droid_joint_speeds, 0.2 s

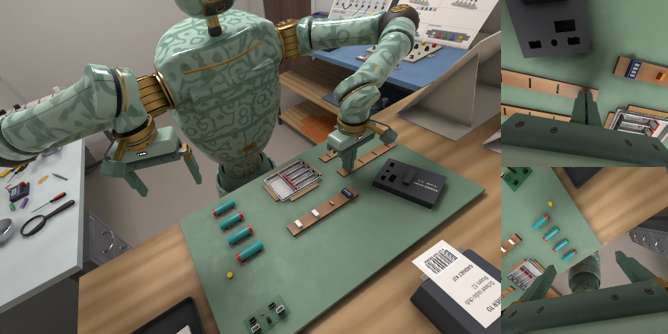R joints 133 65 -94 123 -113 127 -143, 411 -284 199, -1 0 -100, -38 -93 0, 110. L joints 111 36 -101 109 122 -98 101, 494 141 42, 0 0 -100, -1 -100 0, 2. Torso joints 209. Base. Camera 822 -239 533, -69 23 -68, 48 86 -20

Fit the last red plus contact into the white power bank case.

[0.00, 0.00, 0.00, 0.01, 0.00, 0.00, 0.00, 0.00, 0.21, -0.01, 0.02, 0.04, 0.25, -0.11, 0.07, 1.00, 0.000, 0.000, 0.000, 0.00]
